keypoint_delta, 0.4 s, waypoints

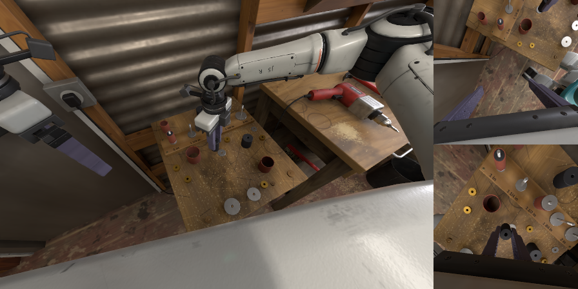R -7 432 311, 0 100 -1, 51 0 86, 29. L -307 287 169, 0 100 0, 88 0 -47, 128. Base. Head -12 55. Camera 1276, 0 82 57, 100 0 0

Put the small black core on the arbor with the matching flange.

R395458596501500513501499490 L500500500500499500500499500 E499500
